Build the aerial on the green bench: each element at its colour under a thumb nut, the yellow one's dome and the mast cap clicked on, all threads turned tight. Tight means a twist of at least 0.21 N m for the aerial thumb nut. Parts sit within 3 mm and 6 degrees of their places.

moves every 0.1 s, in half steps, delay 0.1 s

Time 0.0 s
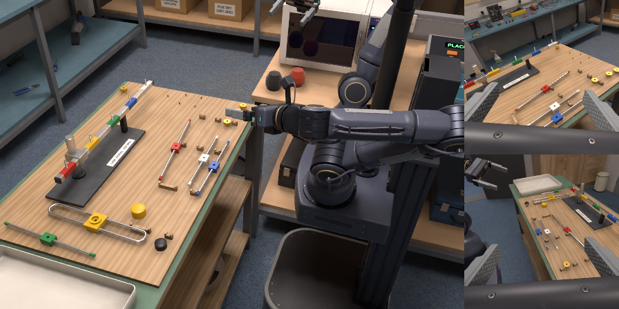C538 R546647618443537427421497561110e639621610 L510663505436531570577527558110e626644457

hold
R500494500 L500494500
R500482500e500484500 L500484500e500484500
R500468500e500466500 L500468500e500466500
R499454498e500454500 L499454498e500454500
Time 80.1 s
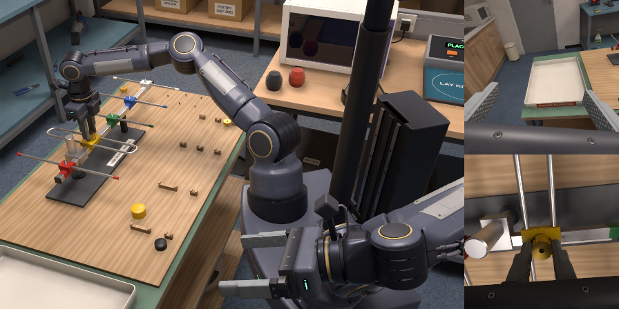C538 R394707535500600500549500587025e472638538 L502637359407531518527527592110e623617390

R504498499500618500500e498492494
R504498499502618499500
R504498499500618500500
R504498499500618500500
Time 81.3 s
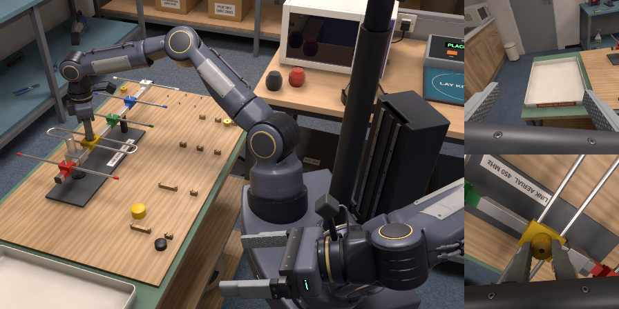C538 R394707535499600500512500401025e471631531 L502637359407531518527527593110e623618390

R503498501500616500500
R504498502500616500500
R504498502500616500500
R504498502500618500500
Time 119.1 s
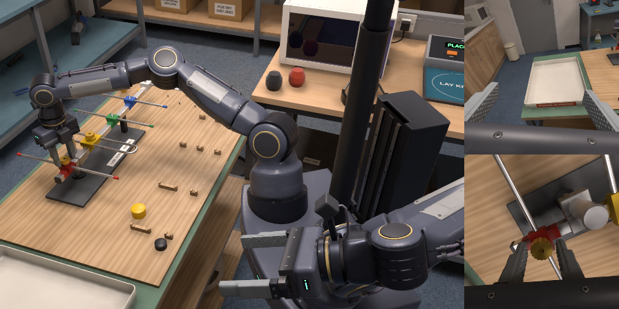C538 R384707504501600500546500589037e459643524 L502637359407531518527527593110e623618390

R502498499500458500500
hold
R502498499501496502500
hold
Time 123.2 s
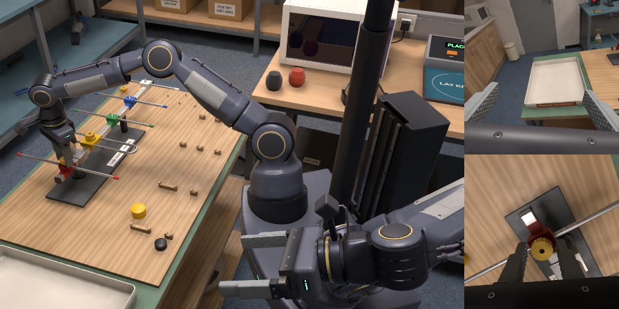C538 R384707504500600500421500561037e459630512 L502637359407531519527527592110e623617389

R502498499500382500500e501512516
R503498501500382500500
R503498501500384500500
R502496499500382500500
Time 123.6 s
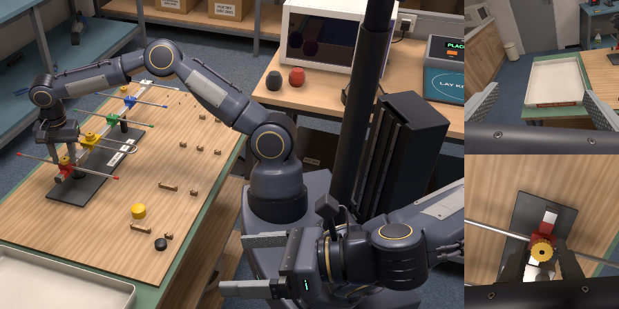C538 R384708504500600500402500482037e460632515 L502637359407531519527527593110e623618390

R502498499500380500500
R501498502500384500500e499516517
R503498501499382498500
R503498501500382500500
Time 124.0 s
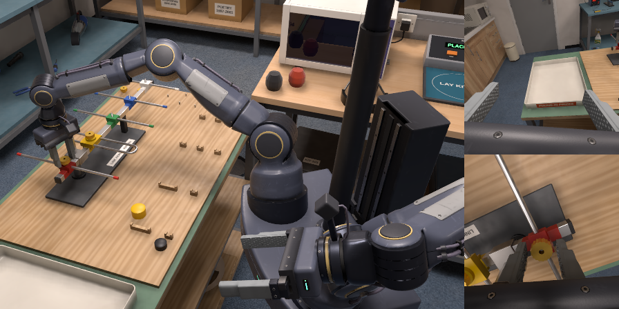C538 R384707504500600500448500415037e460634517 L502637359407531518527527593110e623618390

R502498499500382500500
R502498499500384500500
R503498501500382500500e497516514
R503498501500384500500
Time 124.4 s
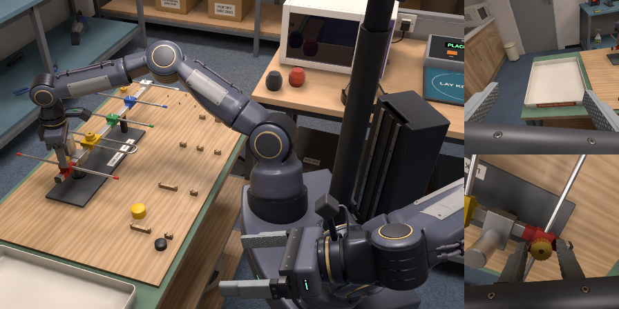C538 R384707504500600500538500407037e460637520 L502637359407531518527527593110e623618390

R502498499500382500500
R502498499500384500500
R502498499500382500500
R503498501500382500500e499514510
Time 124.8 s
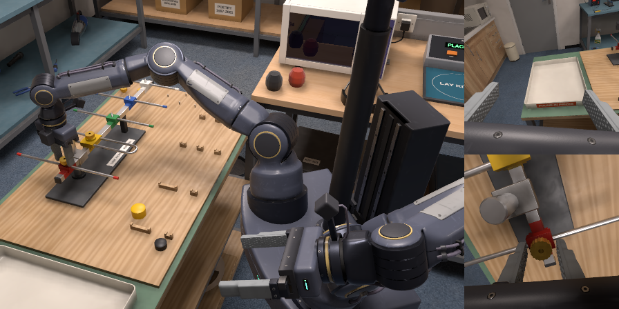C538 R384707504500600500590500456037e459639522 L502637359407531518527527593110e623618390

R502498499500384500500
R503498501500382500500
R502498499500384500500
R502500499500384500500e498514508
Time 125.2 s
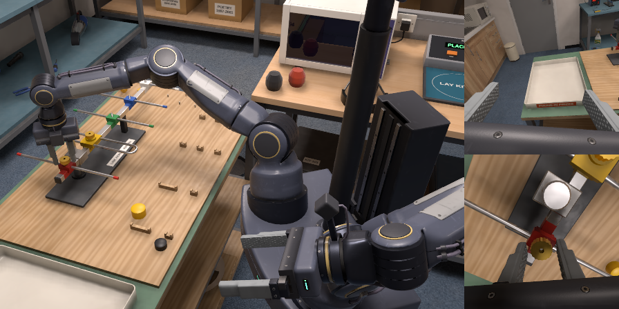C538 R384707505500600500588500547037e459642523 L502637359407531518527527592110e623618390

R502498499498384501500
R503498501498388501478
R503498501500422500500
R503498501500456500500
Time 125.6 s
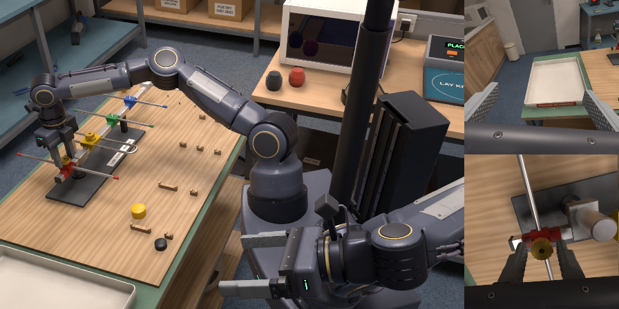C538 R384707504500600500537500593037e459644525 L502637359407531518527527592110e623617389

R502498499500484500500
hold
hold
hold
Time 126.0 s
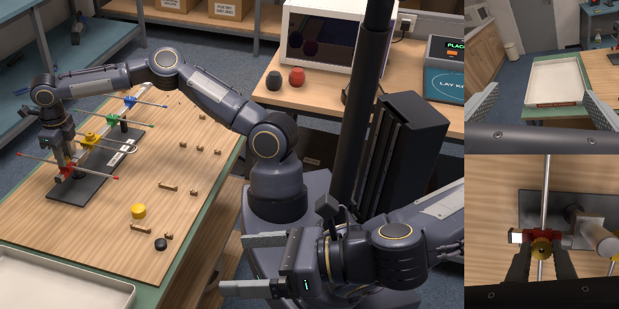C538 R384707504500600500518500598027e459644525 L502637359407531518527527592110e623617389

hold
R502498499500546500500
R502498499500592500500e501496497
R502498499500616500500
R500498500500616500500
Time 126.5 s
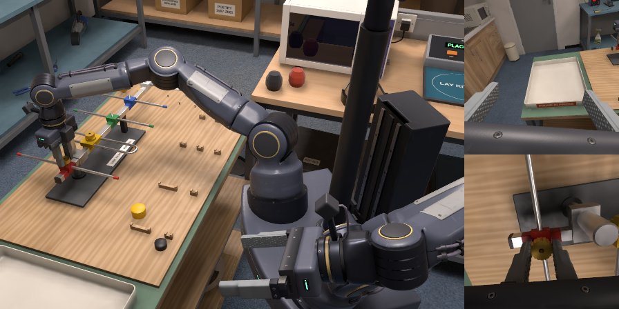C538 R384707504500600499556500583026e459643524 L502637359407531518527527592110e623618390

R501498502500616500500
R503498501502618499500e501492494
R503498501502620499500
R503498501502618499500
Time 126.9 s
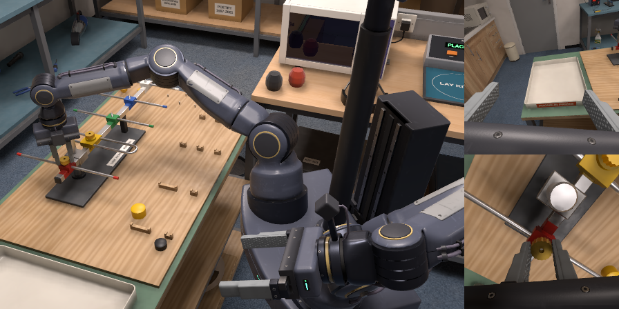C538 R384707504500600499599500515026e459641523 L502637359407531518527527593110e623618390

R503498501502616499500
R503498501502616499500e500494493
R503498501500616500500
R503498501500616500500
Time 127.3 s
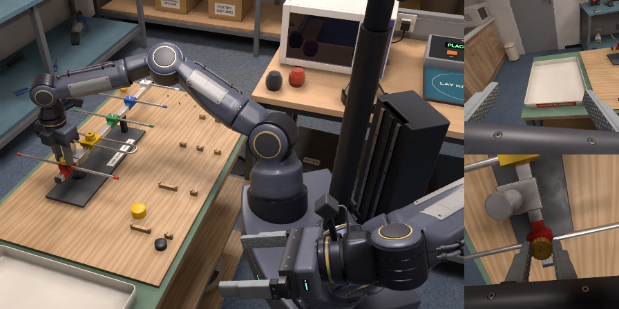C538 R383707504500600500584500446026e459639522 L502637359407531518527527593110e623618390

R503498501500618500500
R504498499500620500500
R504498499500618500500e499490491
R504500499500618500500
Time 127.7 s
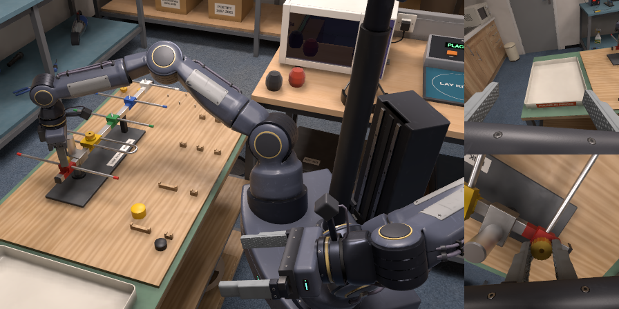C538 R383708504500600500517500401026e460636519 L502637359407531518527527593110e623618390

R504500499500616500500
R504500499500616500500
R502500499500616500500e498494489
R503500501500618500500
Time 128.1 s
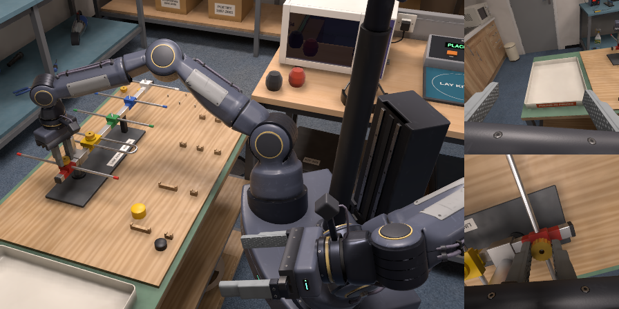C538 R384708504500600500431500428025e460634517 L502637359407531518527527593110e623618390

R503500501500618500500
R503500501500618500500
R503500501500616500500
R503500501500610500500e497496492
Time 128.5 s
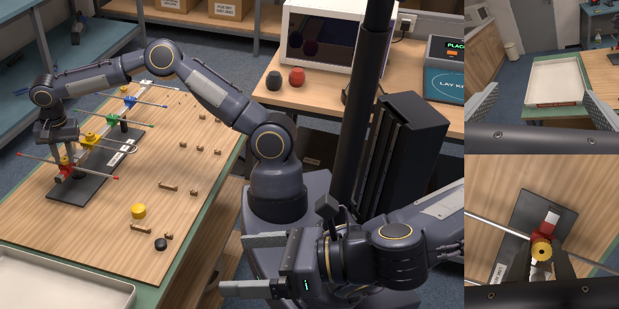C538 R384708504500600500400500492025e460632514 L502637359407531518527527593110e623618390

R503500501500572500500
R503500501500530500500
hold
hold
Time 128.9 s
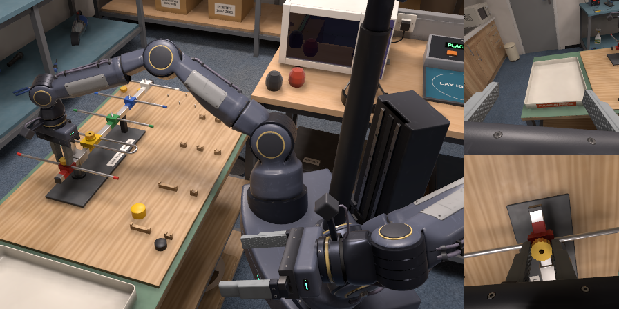C538 R384708504500600500409500542025e459631513 L502637359407531518527527593110e623618390

R503498501500504500516
hold
R503496501
hold
R502496499
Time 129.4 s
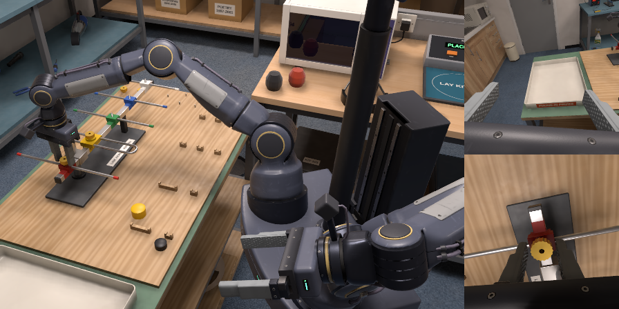C538 R384708505500600500410500543041e460631513 L502637359407531518527527592110e623618390

hold
hold
hold
R506474501
R512448507500498500500
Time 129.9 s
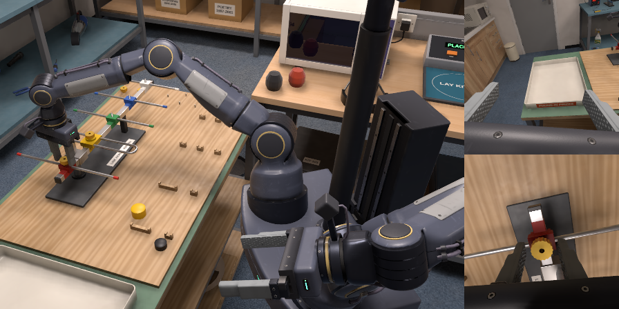C538 R384707505500600500410500543041e460631513 L502637359407531518527527592110e623618390

R526428521500494500500
R544426538500488500507
R560432556500484500500
R573446565500482500500
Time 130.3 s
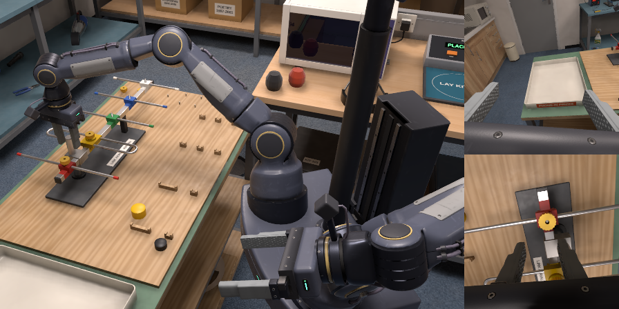C538 R390693510500600500408500538041e465624515 L502637359407531519527527592110e623618390

R579472570500480500500
R584490574500478500500
R583506573499480498500e569468536
R583510573499480498500e566472531
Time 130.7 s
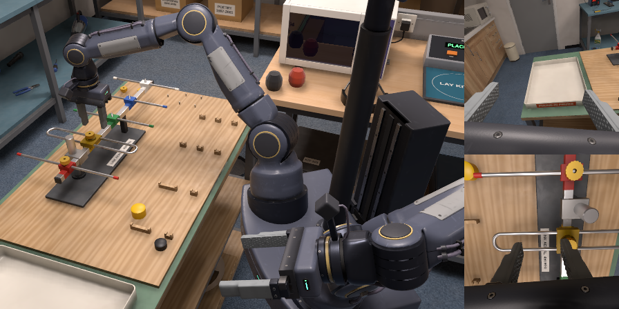C538 R406689525499600500403500524048e480613523 L502637359407531519527527592110e623618389

R581516574500478500500e563474524
R581520574500478500500e559476517
R581524574502480499500e554480513
R582526575502480499500
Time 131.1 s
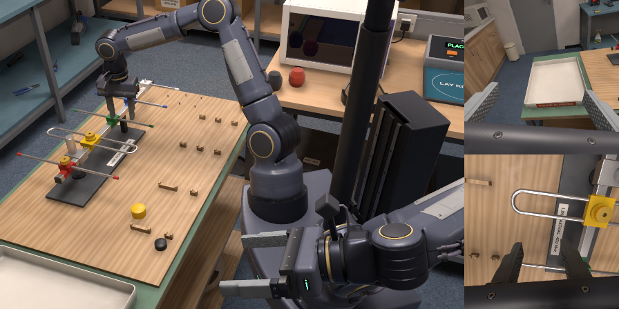C538 R423692540500600500400500509048e494607528 L502637359407531519527527592110e623618389

R583526573500480500500
R580526572500480500500
R579528570500480500500
R580532572499478498500
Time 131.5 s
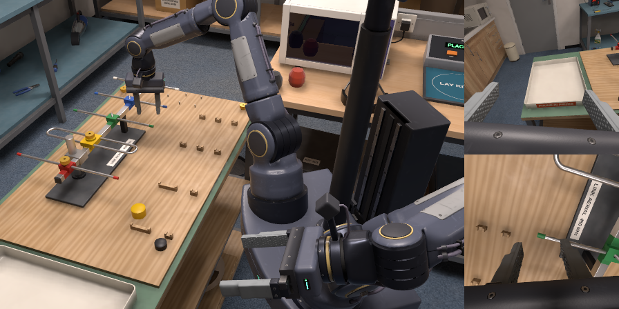C538 R439698555500600500400500495048e503604530 L502637359407531519527527592110e623618390

R580530572500478500500
R580530572500480500500
R579530570500480500500
R580532572502478499500e524512525
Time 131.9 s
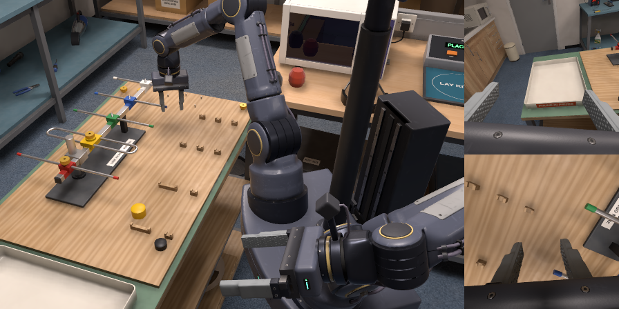C538 R458706572500600499402500478048e510603533 L502637359407531519527527592110e623618390

R579532570502478499500
R579530570500480500500
R579530570500480500500
R580530572500480500500
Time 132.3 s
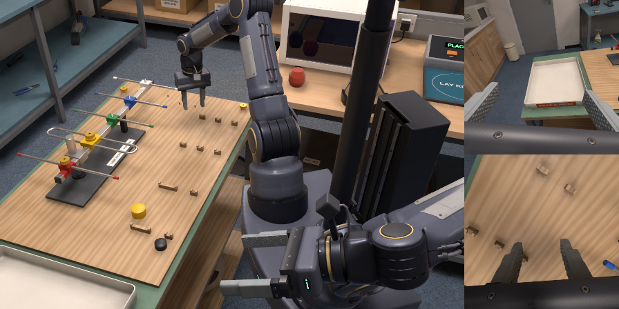C538 R475712587500600500407500464048e514607539 L502637359407531519527527592110e623618390

R578530569500480500500
R579530570502480499500
R580530572502478499500
R578532573500478500500e537542543
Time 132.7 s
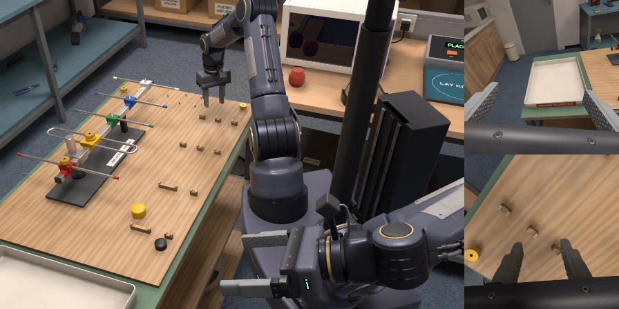C538 R491719602500600500413500451048e519613546 L502637359407531519527527592110e623618389

R578532573500480500500e540546543
R579530570500480500500e539548542
R573528565502480499500e535548535
R561524553502484499500
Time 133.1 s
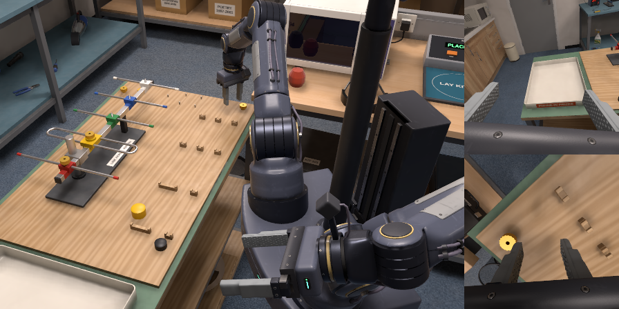C538 R505725615500600499420499440048e526621553 L502637360407531519527527592110e623617389

R545518540503488501500
R529508526501492502500
R514502510
R504500502
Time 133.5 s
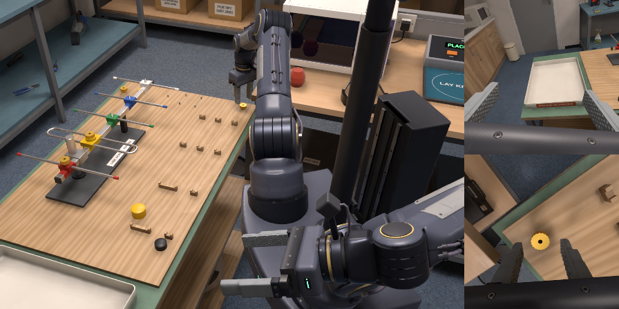C538 R514728623499600500425499434048e531628558 L502637360407531518527527592110e623618390

hold
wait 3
R498496497
R495496496
hold
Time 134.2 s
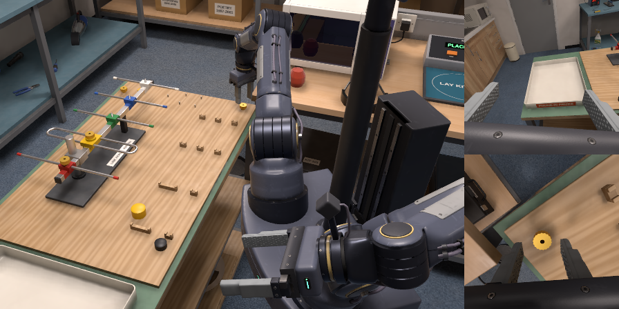C538 R514728623500600500425500434048e531629558 L502637360407531518527527592110e623618390

hold
hold
R499512498
R500526500
R500534500
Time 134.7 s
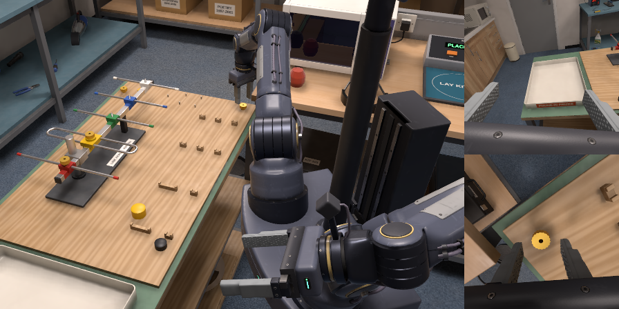C538 R514729623500600500425500434048e530629558 L502637360407531518527527592110e623618390

R501530497502500499460
R501518497502500499460
R501506497500500500460
hold
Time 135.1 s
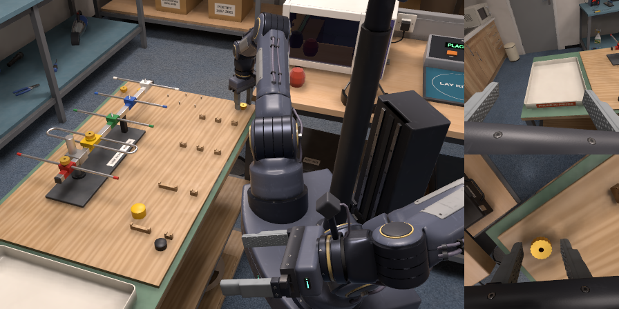C538 R514735623500600500425500434048e530632560 L502637360407531518527527592110e623618390

hold
R499498498500500500463
hold
hold
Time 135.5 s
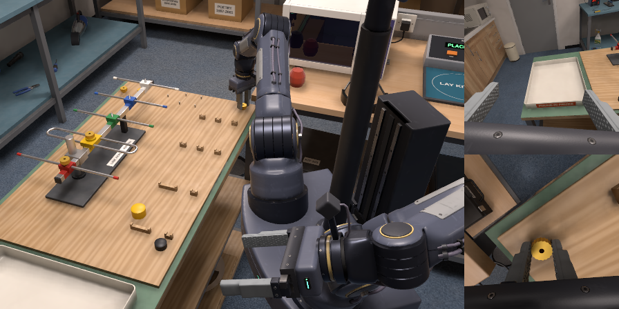C538 R514736623500600500425500434026e530633560 L502637360407531518527527592110e623618390

hold
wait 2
R499478498
R499456498
R501434497
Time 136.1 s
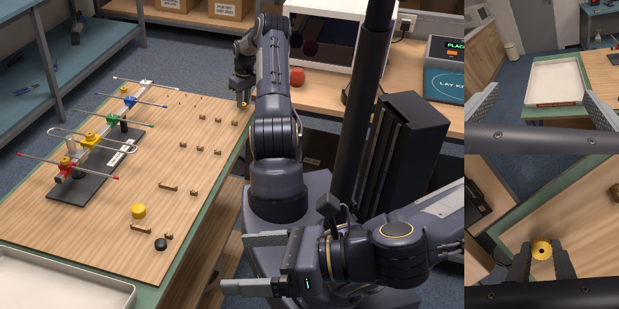C538 R513732623500600500425500434026e530631559 L502637360407531518527527592110e623618390

R501424497
R499428498
R499444498
R499468498
